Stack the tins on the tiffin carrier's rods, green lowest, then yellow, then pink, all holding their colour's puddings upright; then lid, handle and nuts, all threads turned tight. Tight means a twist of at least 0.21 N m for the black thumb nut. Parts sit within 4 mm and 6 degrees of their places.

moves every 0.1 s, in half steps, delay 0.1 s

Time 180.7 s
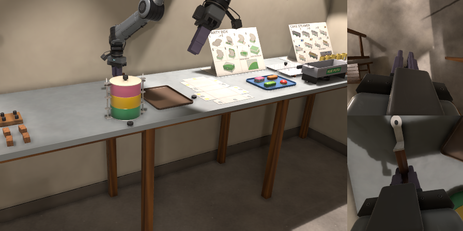C524 R430654705500600500587500450019e478553647 L515562494458583462478532592015e604485476

R507416435501512499500
R508408415500520497500
R508408412499526499500e573508472
R508418421497526500500
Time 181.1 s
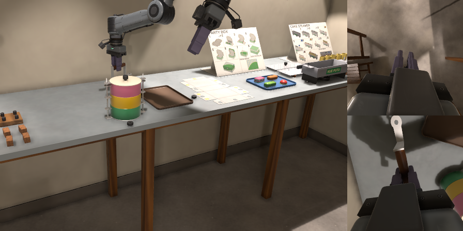C524 R432635690500600501580501440019e489554635 L515562494458583462478532592015e603485476

R509428428499524499500
R503432434500522500500e569508584
R503434434499522501500e573502621
R510436432497522500500e562490635
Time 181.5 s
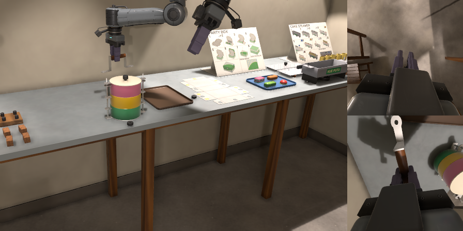C524 R433619674499600501568502427019e505556643 L515562494458583462478532592015e603485476

R512440434496522498500e541482618
R510442435496524498500e522480593
R508454445499522499500e511484561
R508472462499516499500e503490535
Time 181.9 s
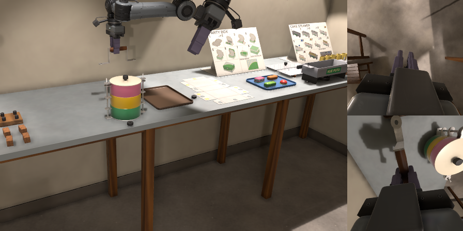C524 R435606660499600500555501416019e514553669 L515562494458583462478531592015e603485476

R503486477499508499500e500496517
R500494492e498498507
Re499498501
hold
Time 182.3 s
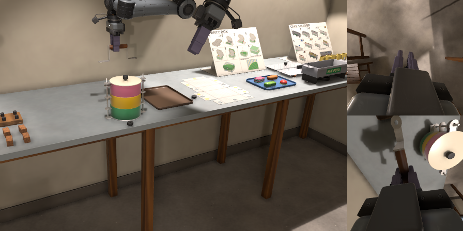C524 R436603656500600500550500413019e514551674 L515562494458583462478532592015e603485476

hold
R503500492
R508500476
R514500456
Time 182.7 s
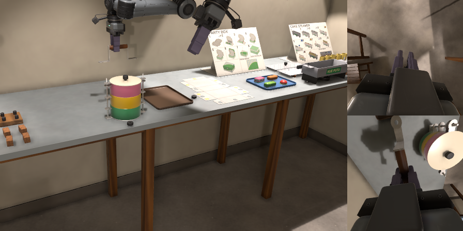C524 R436603655500600500550500413019e514551674 L515562494458583462478532592015e603485476

R521502435
R526504420
R528504416499502501500
R528506416
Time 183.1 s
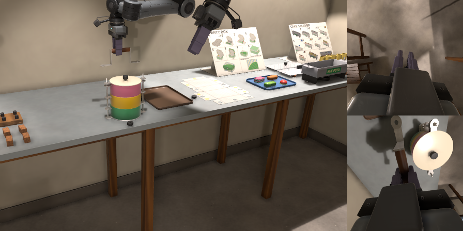C524 R441604640500600500550500413019e513550677 L515562494458583462478532592015e603485476

R528508419
R523512428
R518514441
R515514458
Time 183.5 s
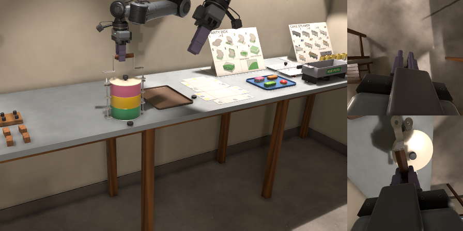C524 R447607623499600500549500413019e508551677 L515562494458583462478532592015e603485476

R508514476
R503510489
R502504496
R500500500
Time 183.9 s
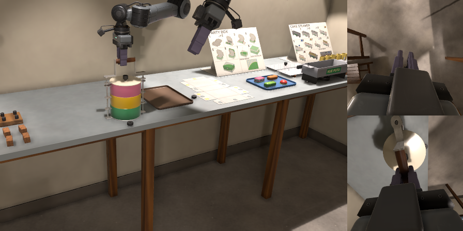C524 R449609618499600500549500413019e508552674 L515562494458583462478532592015e603485476

hold
hold
R500502500
R500504500
R500506500
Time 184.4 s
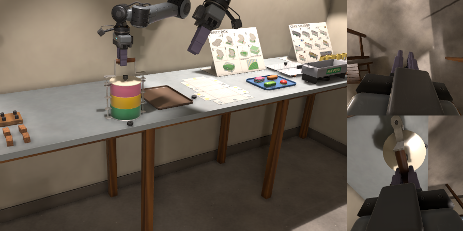C524 R449609618499600500549500413019e509552673 L515562494458583462478532592015e603485476

R499508501
R500510500
R501510499
R500506500
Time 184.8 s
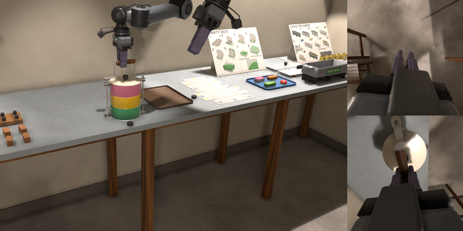C524 R449611618499600500549500413019e511553671 L515562494458583462478532592015e603485476

hold
hold
R499508499
R499516499501498499500
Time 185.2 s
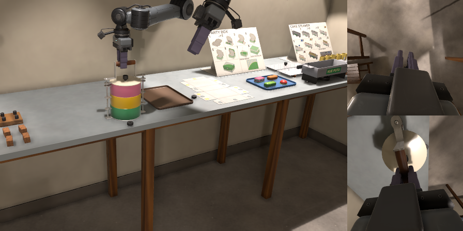C524 R449612618499600500549500413019e512553670 L515562494458583462478532592015e603485476

R503516497
R501510499
R501506501
R500502503
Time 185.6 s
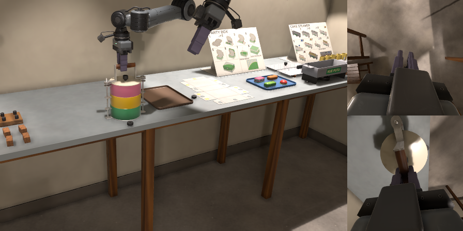C524 R449615618500600500550500413019e514553666 L515562494458583462478532592015e603485476

R498500504
R496500504
R496500501
R499500499
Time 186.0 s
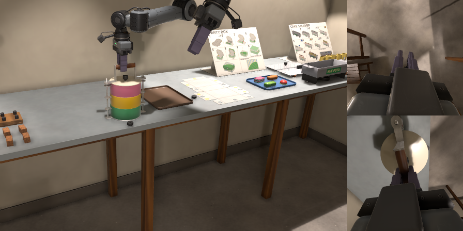C524 R449616618500600500550500413019e515554665 L515562494458583462478532592015e603485476

R500500497
R501500499
hold
R501502501500500500513
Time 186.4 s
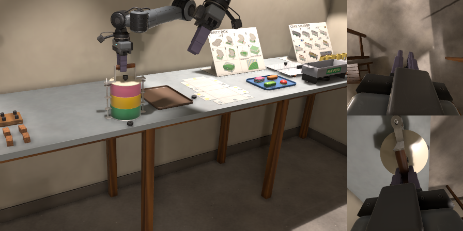C524 R448616618500600500550500413019e514554665 L515562494458583462478532592015e603485476

hold
hold
hold
hold
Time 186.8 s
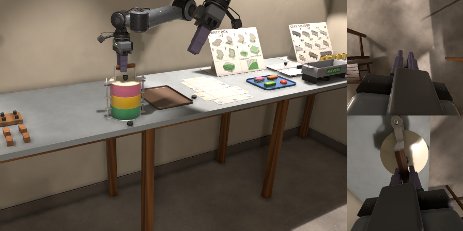C524 R449616618500600500550500413030e515554665 L515562494458583462478532592015e603485476

hold
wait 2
R497472500
R504446502500500500514
R535440514501494499500
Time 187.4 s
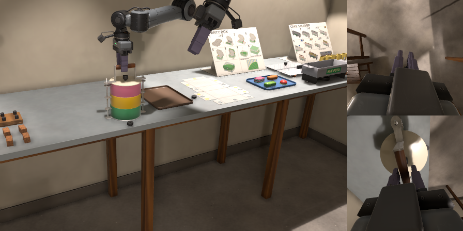C524 R449614618500600500550500413032e512553668 L516562494459583462478532592015e604485476

R571448507502484496500
R568470458504462493500
R543496406507440490500
R517534390510424488500
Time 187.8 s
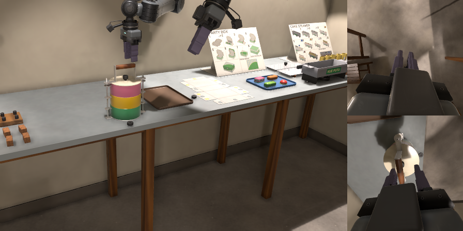C524 R460603616502600503562501422046e499548685 L516562495458583462478531592015e604485476

R502572407514412489500
R497604433516408491500
R495622457516408493500
R496632476517408498500
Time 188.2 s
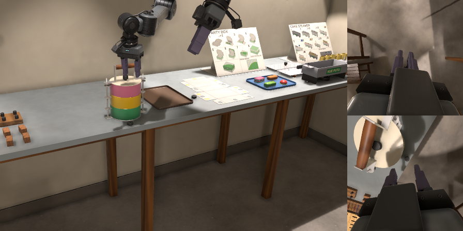C524 R461618597503599516597501474046e493554666 L515562494458583462478532592015e603485476

R495630486516408502500
R493616493514412503500
R494598497513422505500
R494572497507442504500
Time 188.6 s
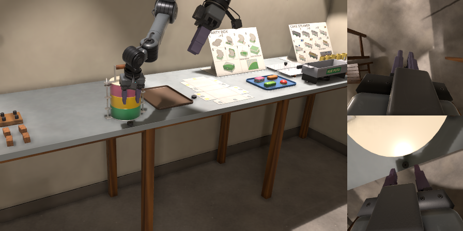C524 R460645593488596527591500541046e494556654 L515562494458583462478532592015e603485476

R497546497503464503500
R499522499501482501500
hold
hold
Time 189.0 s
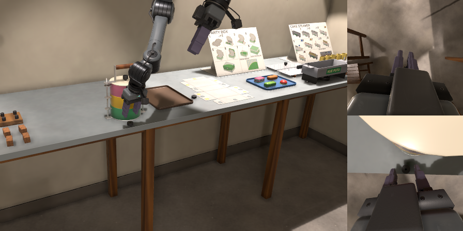C524 R459656593478594526575499566046e491556650 L515562494458583462478532592015e603485476

R500500500
R501502499
R501514499
R500526500e498500486
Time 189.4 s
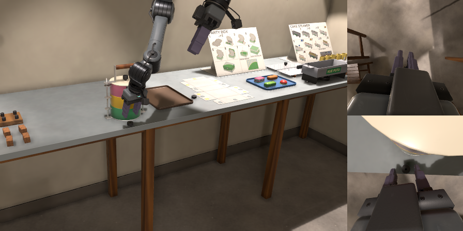C524 R459657593478594526575499567046e491556650 L515562494458583462478532592015e603485476

R499538499
R497544500
R503536500
R503522500
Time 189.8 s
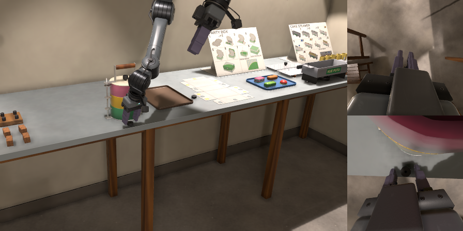C524 R459666593478594526575499567046e491556644 L515562494458583462478532592015e603485476

R500510500
R500504500
hold
R500500500499500501460
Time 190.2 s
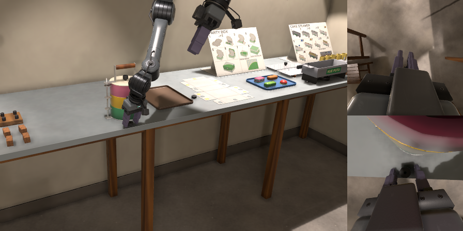C524 R459668593478594526575499567046e492555642 L515562494458583462478532592015e603485476

R500500500499500501460
R499500501500500500460
hold
R500500500
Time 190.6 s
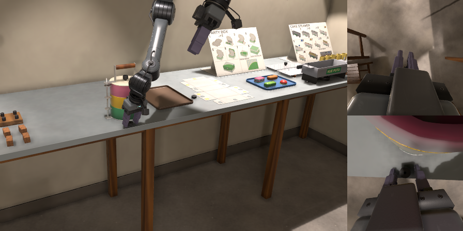C524 R459668593477594526575500567040e492555642 L515562494458583462478532592015e603485476

R501500501500500500467
hold
R500500500
hold
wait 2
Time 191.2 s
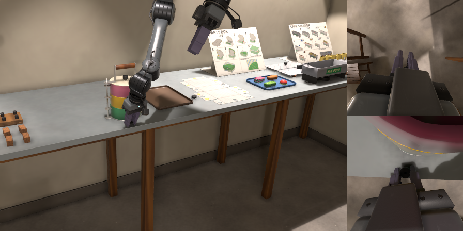C524 R459668593477594526575500567026e492555642 L515562494458583462478532592015e603485476

hold
R499476499
R493450496
R468430484500502500500
R440414469500506500500
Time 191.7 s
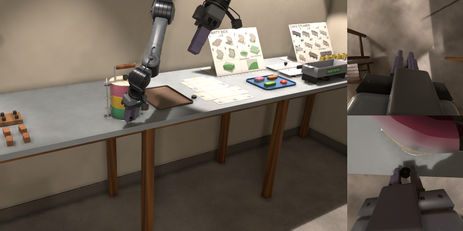C524 R458661592477594525575500567026e491556646 L515562494458583462478531592015e604485476

R430400478501512499500
R435392504503516500500
R444388531501516501500
R454386547500516500500
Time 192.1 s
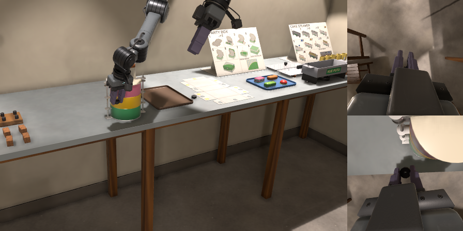C524 R444638590480594527580500559026e484554651 L515562494458583462478532592015e604485476

R463390560501518499500
R469394563503518500500e477482566
R473408556503518500500e482484553
R479426548503516500500
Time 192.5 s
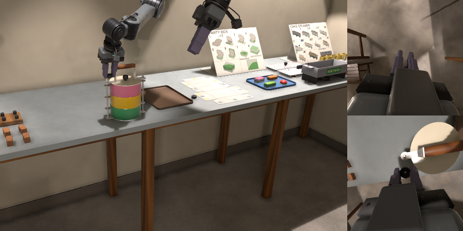C524 R436614602483594530587500549026e479551666 L515562494458583462478531592015e604485476

R484450535500512500500
R488468525500508500500
R494486514
hold
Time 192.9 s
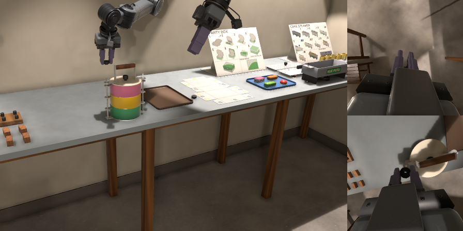C524 R433604609486594531591500542026e477549673 L515562494458583462478531592015e604485476

hold
hold
R500510500
R499524501
R499540501
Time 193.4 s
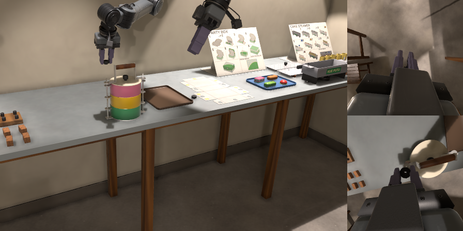C524 R432605609486594531591500542026e477549673 L515562494458583462478532592015e603485476

R499550501
R500548500
R501540499
R500528500
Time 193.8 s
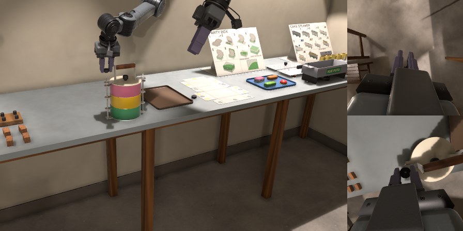C524 R432615610486594532591500542026e480551671 L515562494458583462478532592015e603485476

R500518500
hold
hold
hold
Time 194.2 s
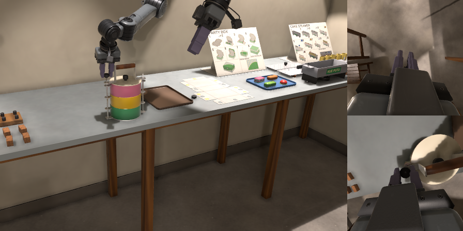C524 R432619610486594531591500542026e481551669 L515562494458583462478532592015e603485476

R500502500
R500504500
R500506500
R500506500
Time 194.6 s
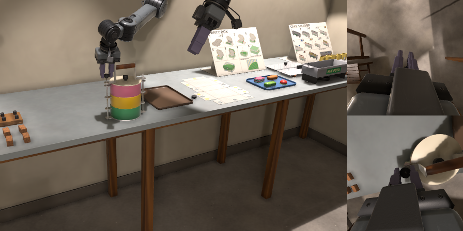C524 R432620610486594531591500542026e481551669 L515562494458583462478532592015e603485476

R500508500
R500510500
R500510500
R500510500
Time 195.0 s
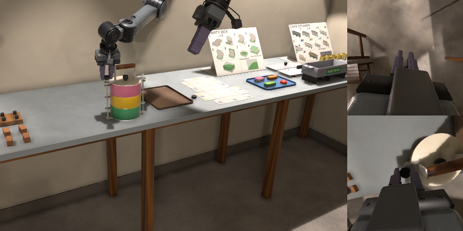C524 R432622610486594531591500542026e482552669 L515562494458583462478532592015e603485476

R500508500
R500508500
R500506500
hold
